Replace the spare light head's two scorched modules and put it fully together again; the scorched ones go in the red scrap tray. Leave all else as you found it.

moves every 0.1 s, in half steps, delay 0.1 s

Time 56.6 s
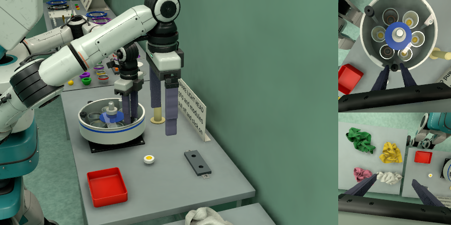C528 R492622463500600500473500596128e429589440 L460692588500600500545500589039e408620643

L500502500
hold
L500500500500500500478
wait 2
L500502500
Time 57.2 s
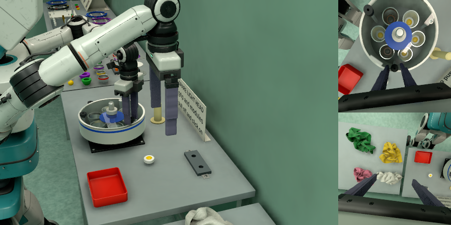C528 R492622463500600500473500596128e429589440 L460693588500600500545500589033e408620643

hold
hold
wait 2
L502502501500472500490
L502502501500442500500
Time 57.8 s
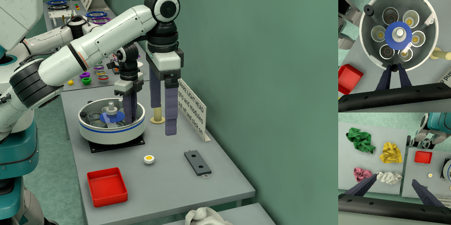C528 R492622463500600500473500596128e429589440 L460693588500600500537500593024e408620643

L502502501500416500500
L502500501500398500500e498484496
L502500501500392500500
L502500501500390500500
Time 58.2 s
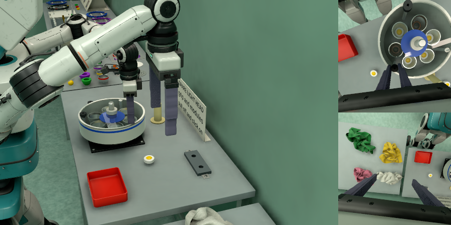C528 R492622463500600500473500596128e429589441 L460693588500600500467500594024e408617642

L502500501500390500500
L502500501500390500500e498484496
L502500501500390500500
L502500501500390500500
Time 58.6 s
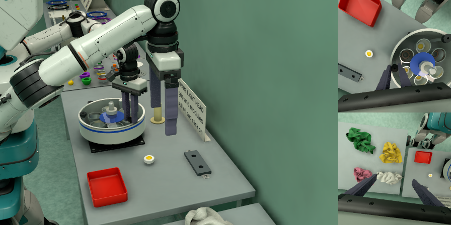C528 R492622463500600500473500596128e429589441 L460693588500600500408500539024e408615641

L500500503500392500500e498484496
L500500503500392500500
L500500503500390500500
L500500503500390500500e496478492
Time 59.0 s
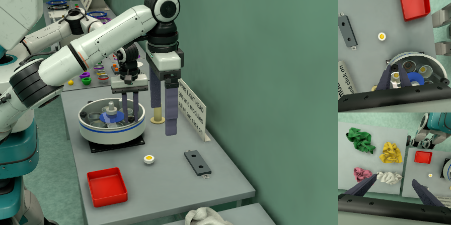C528 R492622463500600500473500596128e429589440 L460693588500600500409500458024e407611640

L500500503500390500500
L500500503500390500500
L499500502500390500500
L499500502500392500500e498480490
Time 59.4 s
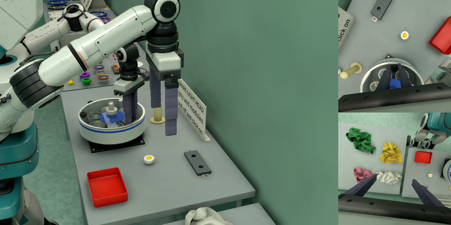C528 R492622463500600500473500596128e429589440 L460693588500600500470500405024e407607638

L499500502500392500500
L499500502500390500500
L499500502500390500500e496474486
L499500502500390500500
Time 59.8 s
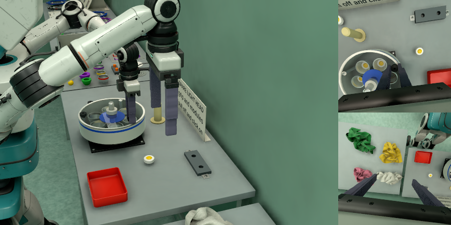C528 R492622463500600500473500596128e429589440 L460693588500600500551500414024e406602635

L500500500500390500500
L500500500500392500500
L500500500500392500500
L500500500500394500500e499490492
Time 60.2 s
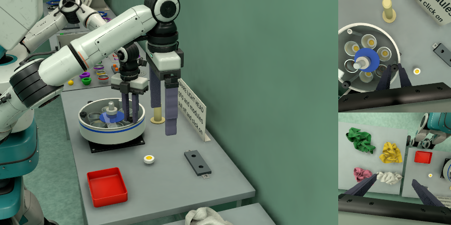C528 R492622463500600500473500596128e429589440 L460693588500600500598500479024e406598632

L500500500500410500500
L500500500500434500510
L500500500500488500500
L500500500500542500500
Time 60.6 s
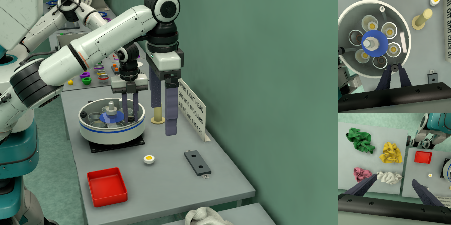C528 R492622463500600500473500596128e429589440 L460693588500600500597500523024e405596631

L500500500500580500500
L500500500500602500500
L500500500500608500500
L500502500500608500500
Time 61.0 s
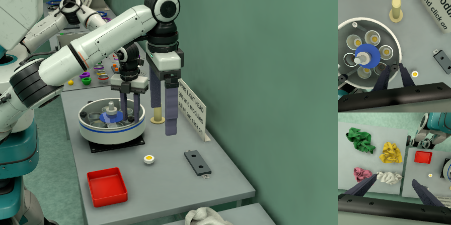C528 R492622463500600500473500596128e429589440 L460693588500600500589500454034e406601635

L500502500500610500500
L500500500500610500500
L500500500500608500500
L500500500498608499500e500514510
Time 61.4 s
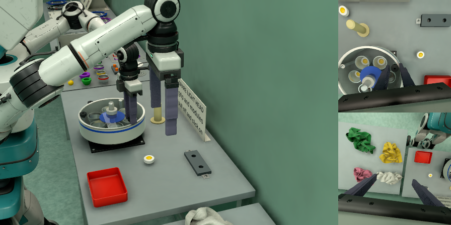C528 R492622463500600500473500596128e429589440 L460693588500600500526500403034e407607638

L500500500498610499500
L500500500500610500500
L500500500500608500500
L503500500500608500500
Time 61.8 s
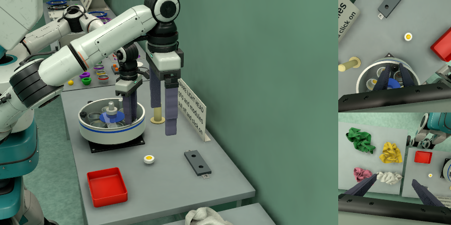C528 R492622463500600500473500596128e429589440 L460693588500600500446500416034e407611640

L500500500500610500500
L500500500500610500500e500508503
L500500500500608500500
L500500500500608500500
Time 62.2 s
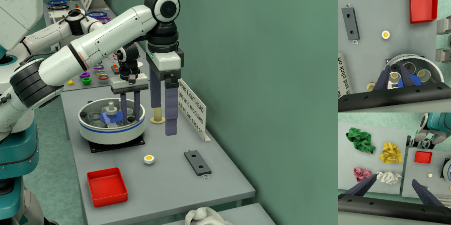C528 R492622463500600500473500596128e429589440 L460693588500600500401500484034e408613641

L500500500500610500500
L500500500500610500500
L500500500500608500500
L500502500500608500500e502508501
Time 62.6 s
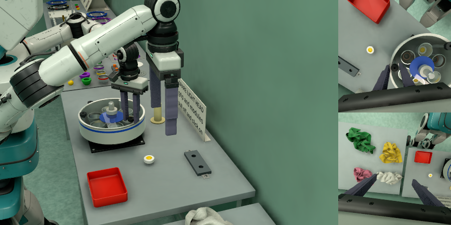C528 R492622463500600500473500596128e429589440 L460693588500600500421500562034e408618642

L500500500500610500500
L500500500500610500500
L500500500500610500500
L500500500500606500483
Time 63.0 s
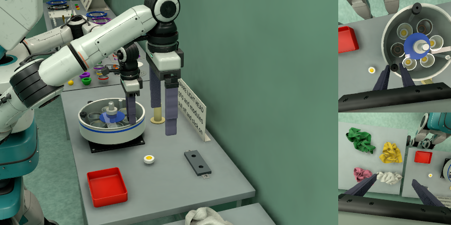C528 R492622463500600500473500596128e429589440 L460693588500600500493500600034e408620643

L500500500500590500500e499502502
L500500500500570500500
L500500500501538498500
L500502500500512500500
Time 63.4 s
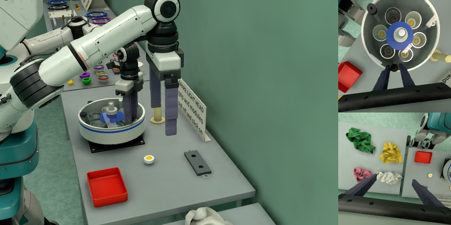C528 R492622463500600500473500596128e429589441 L460693588500600500544500590024e408621643

hold
hold
hold
L499500502500500500490
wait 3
L499500502502472501500
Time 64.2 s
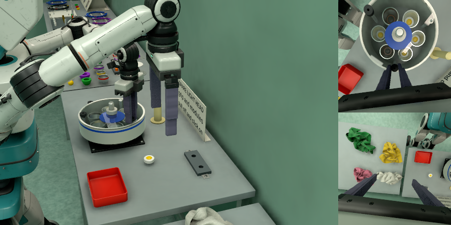C528 R492622463500600500473500596128e429589441 L460693588500600499545501589024e408621643

L499500502502440501500
L499500502500416500500
L499500502502400501500
L499500502502392501500e501488496
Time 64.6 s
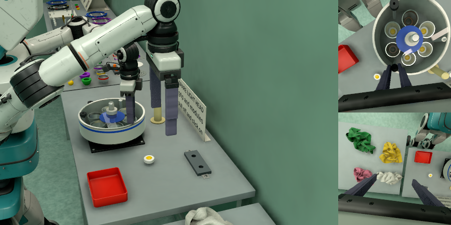C528 R492622463500600500473500596128e429589441 L460693588500600499487501599024e408620643

L499500502500392500500
L499500502502392501500e498484496
L500500500502390501500
L500500500502390501500
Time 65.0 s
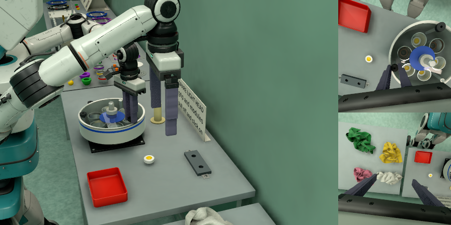C528 R492622463500600500473500596128e429589440 L460693588500600499418501557024e408617642

L500500500500390500500
L500500500500390500500e499482494
L500500500500392500500
L500500500500392500500
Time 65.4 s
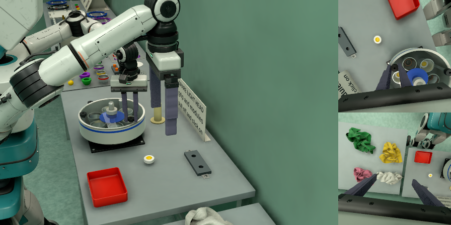C528 R492622463500600500473500596128e429588440 L460692588501600500402501478024e407614641

L500500500499390502500e499482492
L500500500499390502500
L502500501500390500500
L502500501500390500500
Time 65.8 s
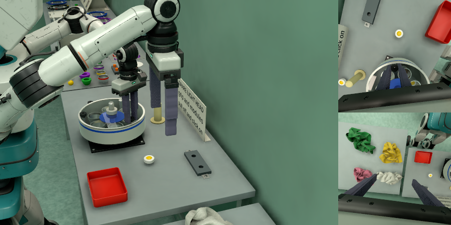C528 R492622463500600500473500596128e429589440 L460692588501600500451500413024e407610640

L502500501500392500500
L502500501500392500500e498480490
L502500501500390500500
L502500501500390500500
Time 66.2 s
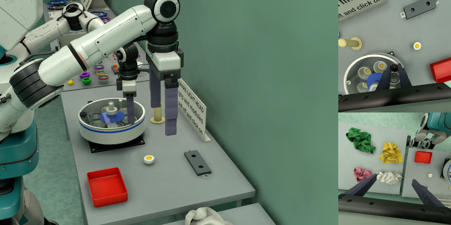C528 R492622463500600500473500596128e429589440 L460692588500600501532500405024e407606638

L502500501500390500500e497478487
L502500501500390500500
L502500501500390500500
L502500501500392500500
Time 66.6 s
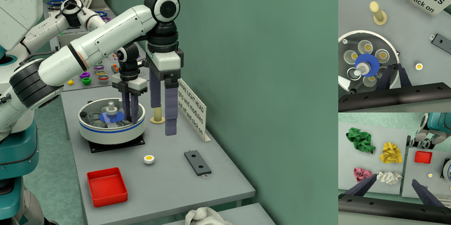C528 R492622463500600500473500596128e429589440 L460692588500600501592500460024e406601635

L502500501500394500500e495474483
L500500503500410500500
L500500503500436500510
L500500503500488500500
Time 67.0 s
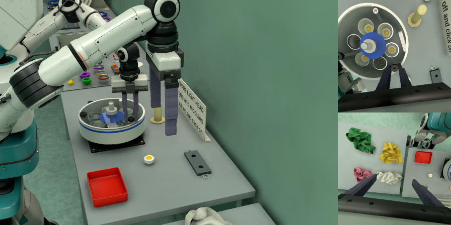C528 R492622463500600500473500596128e429589440 L460692588499600500597501525024e406597631

L500502503500542500500
L500502503500580500500
L498500499498602499500
L500500497500610500500
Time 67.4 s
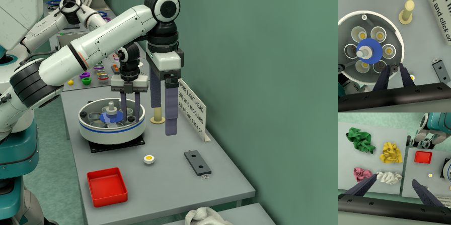C528 R492622463500600500473500596128e429589440 L460693589500600500596500474034e406601635

L501500498500610500500
L500500500500608500500e501518511
L499500502500608500500
L500500500500610500500
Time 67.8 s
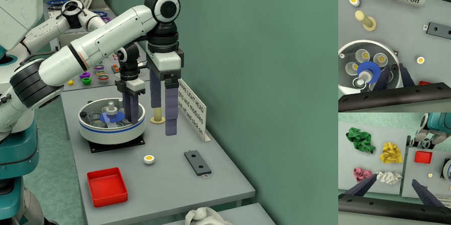C528 R492622463500600500473500596128e429589440 L460692589500600501545501411034e407605637

L500500500498610499500
L500500500498608499500
L500500500500608500500e503514505
L501500498500610500500
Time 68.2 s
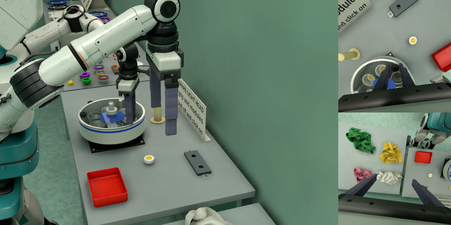C528 R492622463500600500473500596128e429589440 L460692589500600500464500407034e407610640

L501500498500610500500
L500500500500608500500
L500500500500608500500e502514504
L499500502500610500500
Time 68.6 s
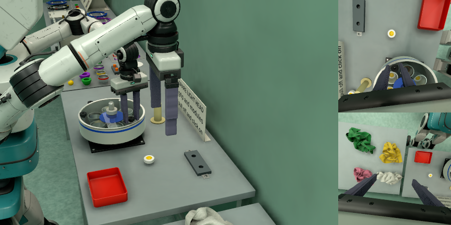C528 R492622463500600500473500596128e429589440 L460692588500600500407500464034e407613641

L500500500500610500500
L500502500500608500500
L500500500500608500500e502508501
L498500499500610500500
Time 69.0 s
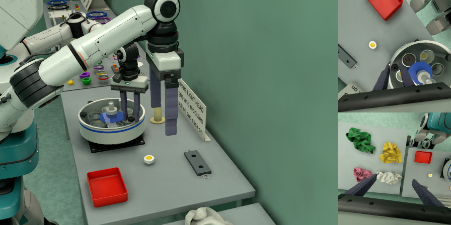C528 R492622463500600500473500596128e429589440 L460693588500600499410500544034e408617642

L500500500500610500500
L500500500500608500500
L500500500500608500500
L500500500500610500500e501502498
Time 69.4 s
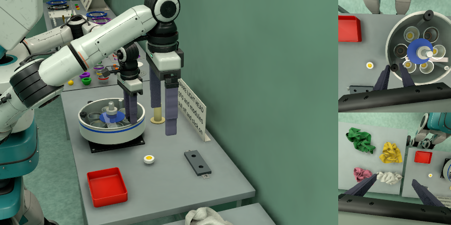C528 R492622463500600500473500596128e429589440 L460692588500600499473500596034e408620643

L500500500500606500483
L500500500501590498500
L500502500501570498500
L500500500500540500500
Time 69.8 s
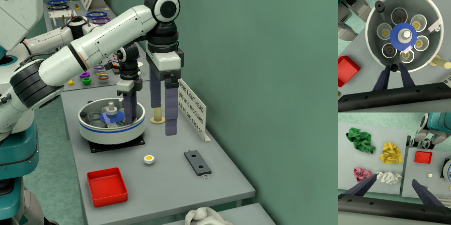C528 R492622463500600500473500596128e429589441 L460693588500600500540500592026e408621643

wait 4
L500500500500500500490
hold
hold
L502500501500472500500
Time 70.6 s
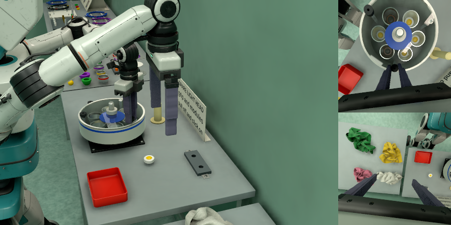C528 R492622463500600500473500596128e429589441 L460693588500600500545500589025e408621643

L502500501500442500500
L502500501500416500500
L500500500500398500500e500486497
L500500500500392500500
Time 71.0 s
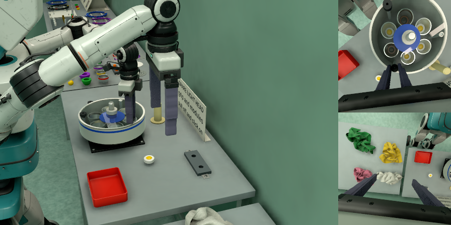C528 R492622463500600500473500596128e429589440 L460693588500600500497500600024e408620643

L502500501500392500500
L502500501500390500500
L502500501500390500500e498484496
L502500501500390500500
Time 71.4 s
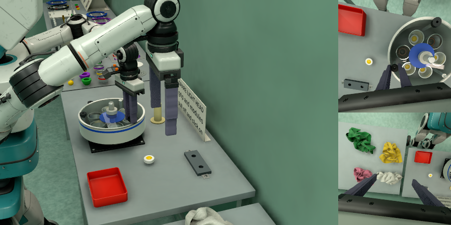C528 R492622463500600500473500596128e429589440 L460693588500600500424500565024e408617642

L502500501500390500500
L502500501500392500500
L502500501500392500500e497480495
L502500501500390500500
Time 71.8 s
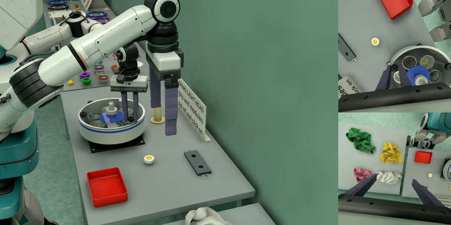C528 R492622463500600500473500596128e429589440 L460692588500600500401500488024e408614641

L502500501500390500500
L502500501500390500500
L502500501500390500500
L502500501500390500500e496478492
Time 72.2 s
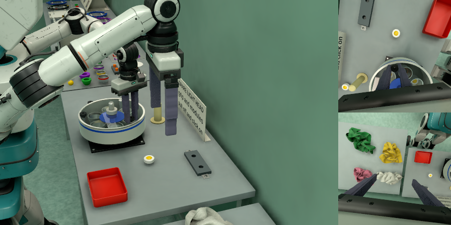C528 R492622463500600500473500596128e429589440 L460692588500600500442500418024e407611640

L500500500500392500500
L500500500500392500500
L500500500500390500500
L500500500500390500500
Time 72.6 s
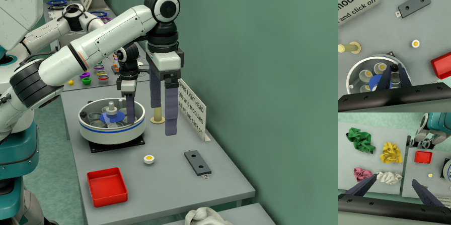C528 R492622463500600500473500596128e429589440 L460692588500600500521500402024e407607638

L500500500500392500500e497476487
L500500500500392500500
L500500500500390500500
L500500500500390500500
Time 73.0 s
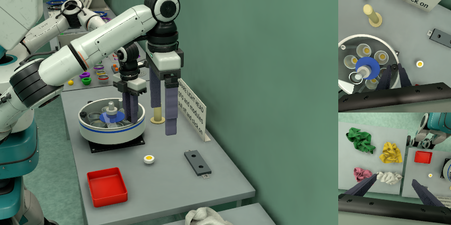C528 R492622463500600500473500596128e429589440 L460692588500600500587500450024e406602635

L500500500500394500500
L500500500500410500500
L500500500500434500510
L500500500500488500500
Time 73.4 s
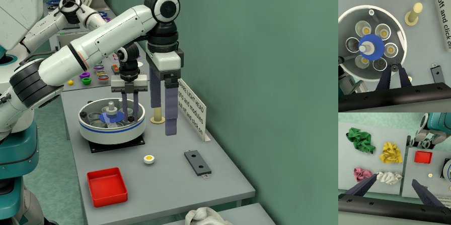C528 R492622463500600500473500596128e429589440 L460692588500600500598500521024e406598633

L500500500500544500500
L502500501500582500500e501512508
L500500500500600500500
L500500500500606500500
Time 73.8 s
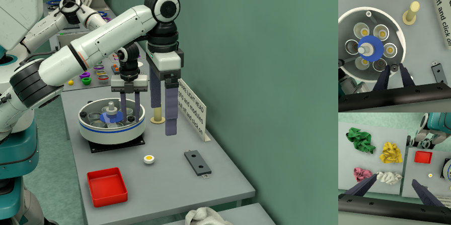C528 R492622463500600500473500596128e429589440 L460692588500600500599500483034e406601634

L500500500500610500500
L500500500500610500500
L500500500500608500500
L500500500498608499500
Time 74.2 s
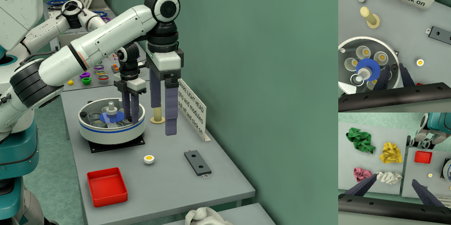C528 R492622463500600500473500596128e429589440 L460692588500600500554500416034e407606637

L500500500498610499500e500514510
L500500500500610500500
L500500500500608500500
L502500501500608500500
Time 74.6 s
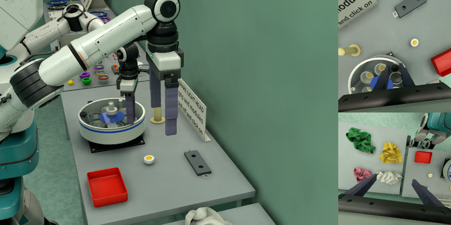C528 R492622463500600500473500596128e429589440 L460692588500600500474500403034e407610640

L500500500500610500500
L500500500500610500500e501512506
L498502499500608500500
L500500500500608500500
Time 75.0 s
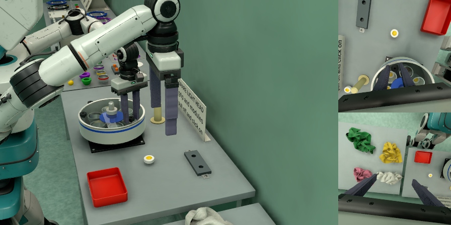C528 R492622463500600500473500596128e429589440 L460692588500600500411500454034e408613641

L500500500500610500500
L500500500500610500500
L500500500500608500500e500508503
L500500500500608500500
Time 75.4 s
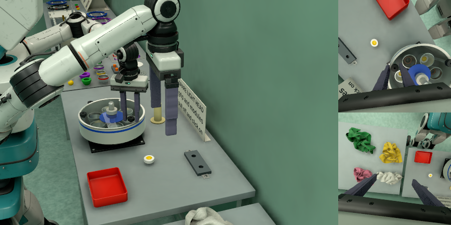C528 R492622463500600500473500596128e429589440 L460692588500600500406500535034e408617642

L500500500500610500500
L500500500500610500500
L500500500500608500500
L500500500500608500500e504508498
